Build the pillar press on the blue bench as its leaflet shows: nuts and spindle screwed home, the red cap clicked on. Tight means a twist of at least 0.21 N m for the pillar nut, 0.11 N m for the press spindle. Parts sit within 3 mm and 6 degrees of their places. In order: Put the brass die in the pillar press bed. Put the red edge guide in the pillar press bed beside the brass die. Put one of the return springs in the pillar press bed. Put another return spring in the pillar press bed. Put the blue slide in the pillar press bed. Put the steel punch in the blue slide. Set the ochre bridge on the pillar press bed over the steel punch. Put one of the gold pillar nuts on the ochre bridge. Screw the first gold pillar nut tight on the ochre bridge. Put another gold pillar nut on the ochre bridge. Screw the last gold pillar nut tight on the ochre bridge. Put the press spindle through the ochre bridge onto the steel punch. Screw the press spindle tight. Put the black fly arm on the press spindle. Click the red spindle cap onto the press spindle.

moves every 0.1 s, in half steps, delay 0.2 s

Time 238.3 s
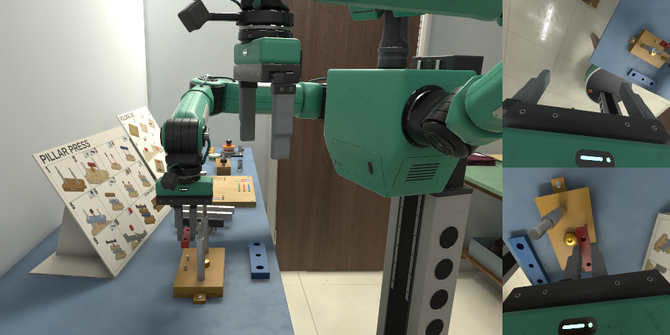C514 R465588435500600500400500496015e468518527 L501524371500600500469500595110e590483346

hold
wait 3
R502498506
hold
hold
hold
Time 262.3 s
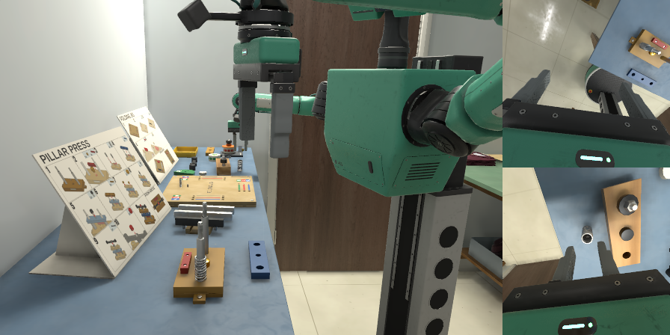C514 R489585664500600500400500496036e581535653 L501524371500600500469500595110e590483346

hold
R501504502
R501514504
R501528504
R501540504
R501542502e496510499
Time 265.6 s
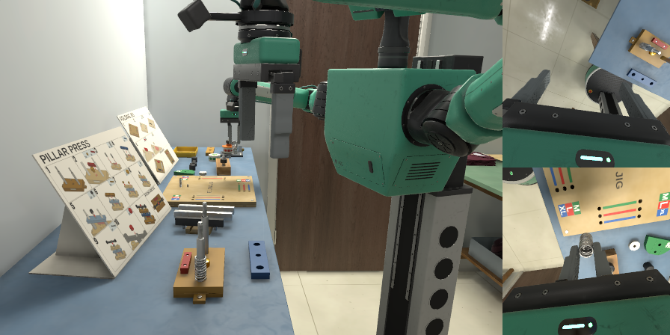C514 R483569616500600500400500496022e566528656 L501524371500600500469500595110e590483346

R492490389e409484491
R492490389
R492488387
R494488389
R494488389
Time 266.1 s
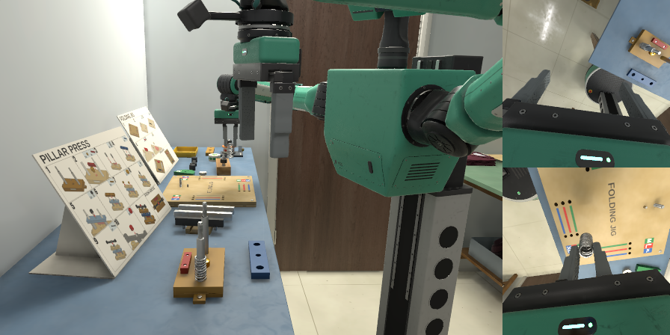C514 R480566582500600500400500496022e536523652 L501524371500600500469500595110e590483346

R494488389
R498486387e388466439
R499486389501500502500
R499486389
R499488389
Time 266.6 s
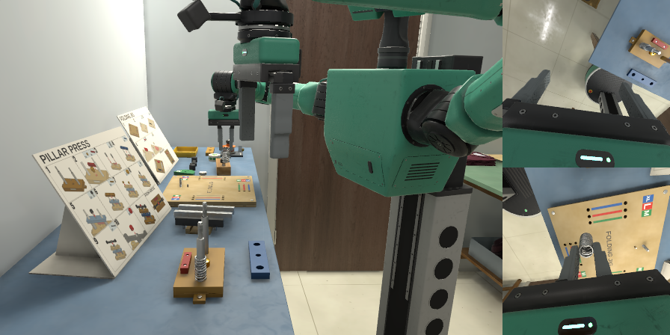C514 R478563551500600500400500496022e505515637 L501524371500600500469500595110e590483346

R497488390e409470405
R495488390e418470400
R495488390e427472395
R494488389
R494488389
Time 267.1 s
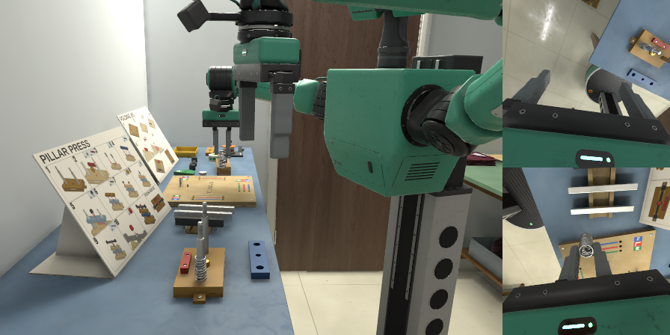C514 R477560521500600501400500496022e481507610 L501524371500600500469500595110e590484346

R495490390
R495490390
R493490391
R493492391e475486388
R493494391
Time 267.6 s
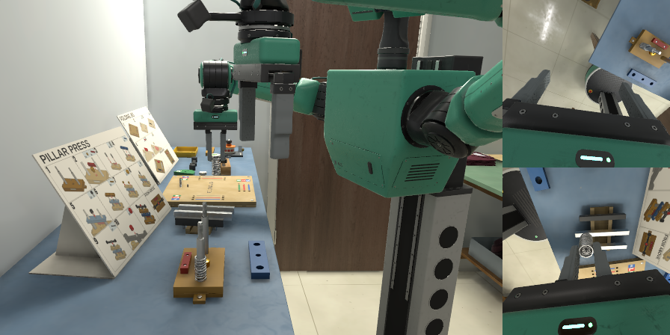C514 R475558490500600501400500496022e469504579 L501524371500600500469500595110e590484346

R493494391499500503500
R492496396
R492496408
R494500427
R495502451
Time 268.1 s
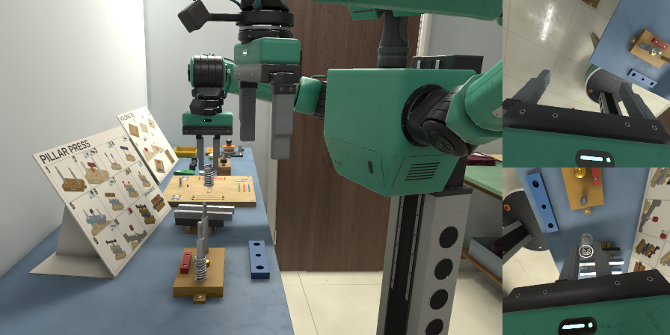C514 R473556462500600501400500496022e466502555 L501524371500600500469500595110e590483345

R498504473
R499502492
hold
hold
hold
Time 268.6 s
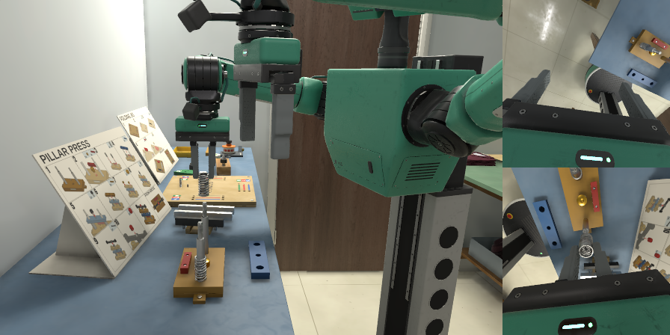C514 R472557450499600501400499496022e467502542 L501524371500600500469500595110e590483346

hold
hold
R501498504
R500498506
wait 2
R503498503
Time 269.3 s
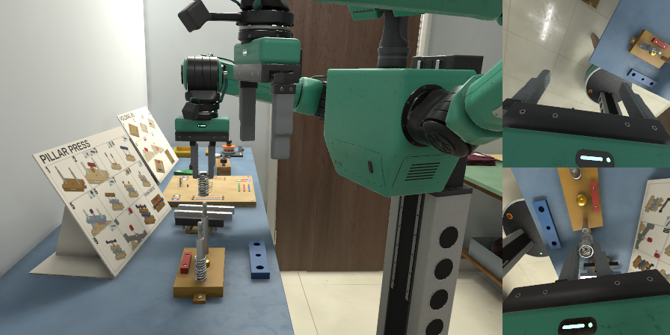C514 R472557450499600500400499496022e467502543 L501524371500600500469500595110e590483345

hold
R503502501
R504508499
R504520499
R504536501
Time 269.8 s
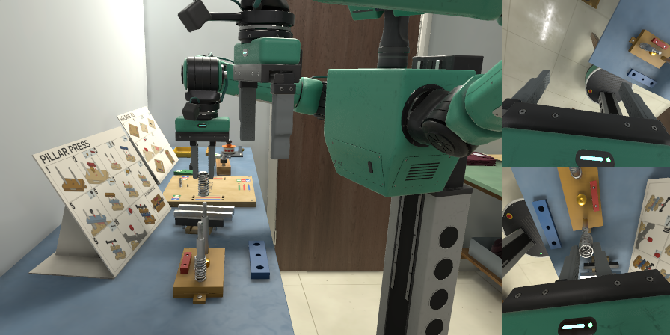C514 R472558450499600500400499496022e467503543 L501524371500600500469500595110e590483345

R503542501
R501534502500500500500
R503524501
R503516501
R503510501
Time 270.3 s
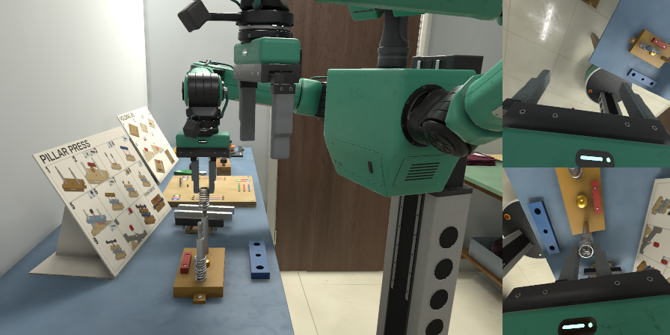C514 R473567450500600501400500496022e466508542 L501524371500600500469500595110e590483346

R501506502
R501504502
R503504501
R503504501
hold
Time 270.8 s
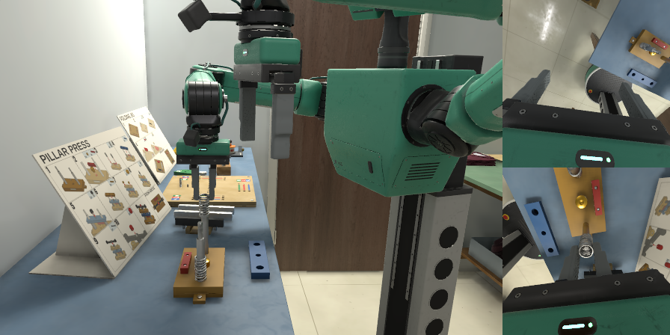C514 R473570450500600501400500496022e466509542 L501524371500600500469500595110e590483345

hold
R503510501
R503524501
R503544501e499518496
R501566502
R500564500
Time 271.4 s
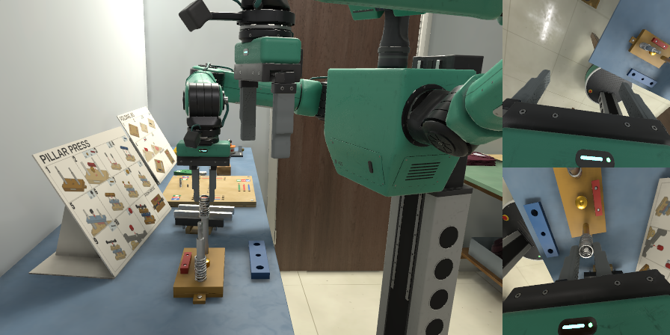C514 R473572450499600500400499497023e466511542 L501524371499600500469500595110e590483346

R502558499
R501556497
R501544496
R501530496
R501518496
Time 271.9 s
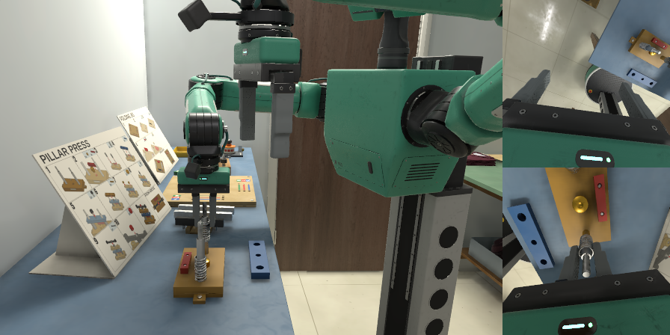C514 R473588450500600501400500496022e465518541 L501524371500600500469500595110e590483346

hold
R501502496498500501510
hold
hold
hold
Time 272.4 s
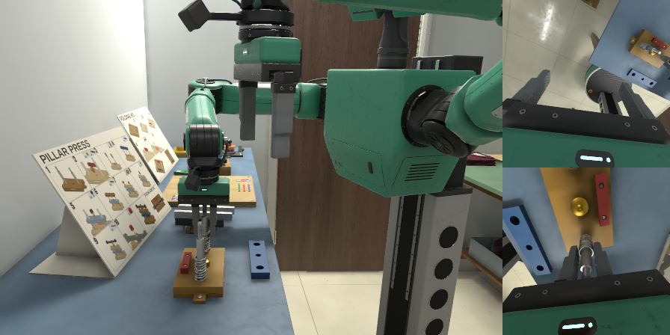C514 R473592450500600501400500496032e465520540 L501524371500600500469500595110e590483346

hold
hold
hold
hold
R503488501
